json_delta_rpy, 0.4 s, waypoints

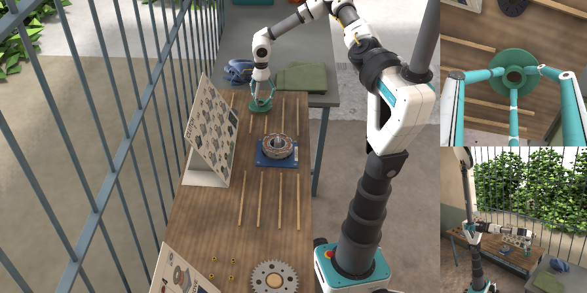R 291 -614 41, 0 0 -100, -53 -85 0, 40, tips 0 -25 198, 23 13 199, -24 14 199. Base. Camera 683 931 1257, -9 -72 -68, -98 17 -5

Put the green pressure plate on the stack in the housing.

{"arm": {"position": {"x": 1.7, "y": 160.0, "z": 60.0}, "rotation": {"roll": 0.1, "pitch": 0.1, "yaw": 0.0}, "grip": 0.15, "thumb": {"thumb_x": 0.0, "thumb_y": 18.7, "thumb_z": -5.6}, "index": {"index_x": -24.1, "index_y": -13.9, "index_z": -8.9}, "middle": {"middle_x": 26.6, "middle_y": -15.2, "middle_z": -9.0}}}
